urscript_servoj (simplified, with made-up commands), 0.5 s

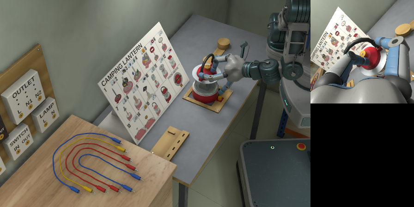R joints 47 -131 31 142 69 30 -85, 466 -39 164, 76 -54 -36, -29 22 -93, 89, tips 0 16 140, 60 0 158, 0 125 137, -59 0 158. Torso joints 573. Base. Camera 673 1286 1370, 1 -68 -73, -100 2 -3
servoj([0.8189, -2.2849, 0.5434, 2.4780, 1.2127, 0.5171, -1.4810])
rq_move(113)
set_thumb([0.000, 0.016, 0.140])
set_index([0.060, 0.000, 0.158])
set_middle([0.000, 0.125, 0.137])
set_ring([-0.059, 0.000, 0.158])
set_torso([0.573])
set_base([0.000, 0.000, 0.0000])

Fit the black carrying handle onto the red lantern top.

servoj([0.8155, -2.2838, 0.5401, 2.4812, 1.2135, 0.5186, -1.4816])
rq_move(120)
set_thumb([0.000, 0.020, 0.136])
set_index([0.045, 0.000, 0.157])
set_middle([0.000, 0.125, 0.136])
set_ring([-0.045, 0.000, 0.157])
set_base([0.000, 0.000, -0.0003])
